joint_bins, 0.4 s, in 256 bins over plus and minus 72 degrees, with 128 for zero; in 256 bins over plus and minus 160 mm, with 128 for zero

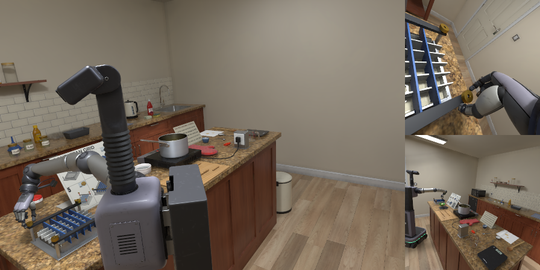R joints 106 55 49 45 -26 -83 -101, 524 -385 92, 0 0 -100, 20 98 0, 22, tips 12 15 104, 13 63 105, 5 36 62, -9 34 56. Torso joints 825. Base. Camera -100 666 657, -8 -96 -26, -99 11 -8

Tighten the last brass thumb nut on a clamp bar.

128 128 128 128 128 128 128 39 128 133 128 128 122 128 128 128 128 128 128 128 128 128 128 128
